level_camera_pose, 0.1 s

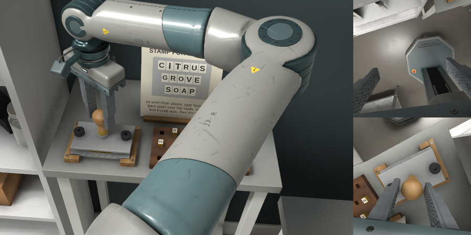R -139 610 582, 0 100 0, -78 0 62, 46. L -424 379 412, 0 100 0, 98 0 -19, 128. Camera 1611, 4 72 70, 100 -6 0
R465652395500600500422500562046 L394595353500600500598500481128

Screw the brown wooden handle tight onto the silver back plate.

R465652396500600500400500505046
